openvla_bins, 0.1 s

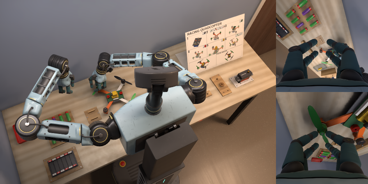R -250 -30 1604, -31 64 71, 66 68 -32, 18, tips 19 -17 131, 19 17 131, -19 17 131, -19 -17 131. L -358 -22 1374, -3 48 88, 7 -88 48, 22, tips 19 19 131, 19 -19 131, -19 -18 131, -19 19 131. Base. Camera 1477, 3 -48 -88

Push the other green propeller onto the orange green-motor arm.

128 127 126 128 128 128 43 128 128 128 128 128 128 128 128 128 128 128 128 128 128 128 128 128 128 51 128 128 128 128 128 128 128 128 128 128 128 128 128 128 128
